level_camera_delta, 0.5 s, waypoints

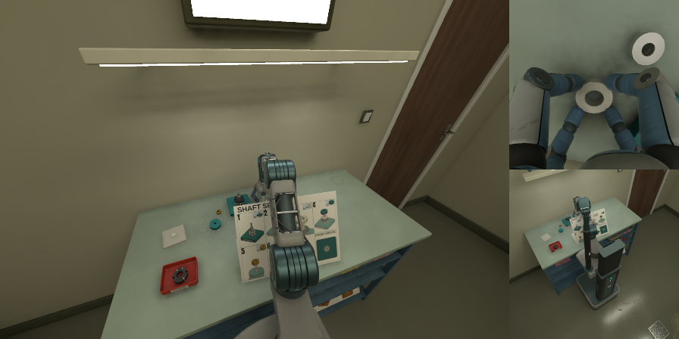R 52 708 720, 0 100 0, -99 0 11, 47, tips 0 -32 158, 33 0 158, 0 33 158, -33 0 158. Base. Camera 727, 0 56 83, 100 0 0

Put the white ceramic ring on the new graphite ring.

R500490500500500500483t500511496i483500493m500484494r516500494 B500500500
